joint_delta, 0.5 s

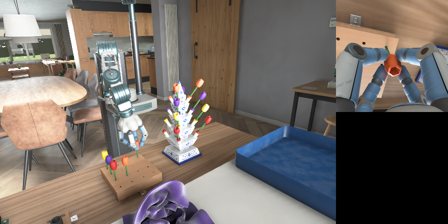R joints 51 -33 39 92 -17 54 -65, 565 -193 858, -5 20 -98, 51 85 15, 24, tips 0 -22 158, 22 0 158, 0 22 158, -22 0 158. Torso joints 583. Base. Camera 1374 -551 1306, -78 53 -32, 58 82 -5

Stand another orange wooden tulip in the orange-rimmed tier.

R497506472497487530513482t500516490i473500483m500473483r527500484 B500500500
